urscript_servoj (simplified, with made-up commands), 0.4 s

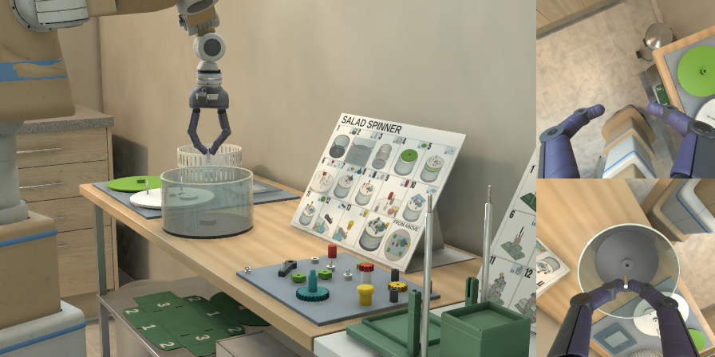R joints 98 5 -117 65 -69 19 25, 460 -148 195, -3 1 -100, -59 81 2, 3, tips 0 -10 145, 0 10 146. L joints 131 63 -140 127 -76 -8 -68, 320 457 250, 15 21 -97, 81 -58 0, 57, tips 0 37 137, 0 -37 137. Torso joints 639. Base. Camera -705 -1525 500, 69 70 -21, 71 -70 -1
right: servoj([1.7050, 0.0880, -2.0411, 1.1275, -1.2088, 0.3398, 0.4326])
right: rq_move(249)
right: set_thumb([0.000, -0.010, 0.145])
right: set_index([0.000, 0.010, 0.146])
left: servoj([2.2901, 1.1035, -2.4412, 2.2198, -1.3199, -0.1330, -1.1869])
left: rq_move(139)
left: set_thumb([0.000, 0.037, 0.137])
left: set_index([0.000, -0.037, 0.137])
set_torso([0.639])
set_base([0.000, 0.000, 0.0000])

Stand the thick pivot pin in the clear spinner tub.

right: servoj([1.6781, 0.0635, -2.0493, 1.0937, -1.1887, 0.3380, 0.4191])
right: rq_move(255)
right: set_thumb([0.000, -0.004, 0.143])
right: set_index([0.000, 0.000, 0.142])
left: rq_move(138)
left: set_thumb([0.000, 0.038, 0.136])
